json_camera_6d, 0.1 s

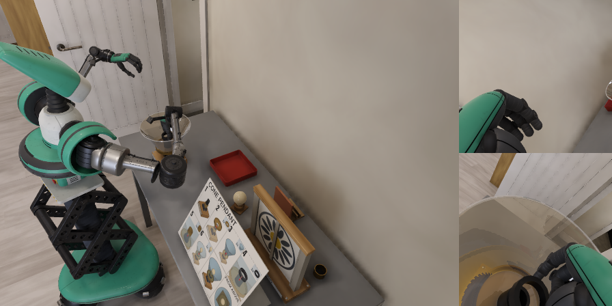R -304 -90 1555, -3 74 67, -44 -61 66, 32, tips 15 14 124, 15 77 125, 6 45 62, -10 43 55, -22 42 51. L -488 -417 1664, 61 66 44, -77 37 51, 35, tips 15 -22 124, 21 -72 125, 4 -72 125, -12 -72 121, -28 -75 109. Base. Camera 1141, 2 -75 -66
{"right": {"position": [-0.304, -0.090, 1.555], "rotation": [-0.895, 0.275, -0.351, -0.445, -0.609, 0.657], "gripper": 0.032, "thumb": [0.015, 0.014, 0.124], "index": [0.015, 0.077, 0.125], "middle": [0.006, 0.045, 0.062], "ring": [-0.010, 0.043, 0.055], "little": [-0.022, 0.042, 0.051]}, "left": {"position": [-0.488, -0.417, 1.664], "rotation": [-0.181, 0.651, -0.738, -0.775, 0.368, 0.514], "gripper": 0.035, "thumb": [0.015, -0.022, 0.124], "index": [0.021, -0.072, 0.125], "middle": [0.004, -0.072, 0.125], "ring": [-0.012, -0.072, 0.121], "little": [-0.028, -0.075, 0.109]}, "base": [0.000, 0.000, 0.000]}

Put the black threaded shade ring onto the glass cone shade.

{"right": {"position": [-0.303, -0.088, 1.557], "rotation": [-0.893, 0.277, -0.354, -0.449, -0.605, 0.658], "gripper": 0.017, "thumb": [0.016, 0.033, 0.121], "index": [0.017, 0.060, 0.122], "middle": [0.006, 0.045, 0.062], "ring": [-0.010, 0.044, 0.055], "little": [-0.022, 0.042, 0.051]}, "left": {"position": [-0.488, -0.417, 1.664], "rotation": [-0.181, 0.650, -0.738, -0.775, 0.368, 0.515], "gripper": 0.035, "thumb": [0.015, -0.021, 0.124], "index": [0.021, -0.072, 0.125], "middle": [0.004, -0.072, 0.125], "ring": [-0.012, -0.072, 0.121], "little": [-0.028, -0.075, 0.109]}, "base": [0.000, 0.000, 0.000]}
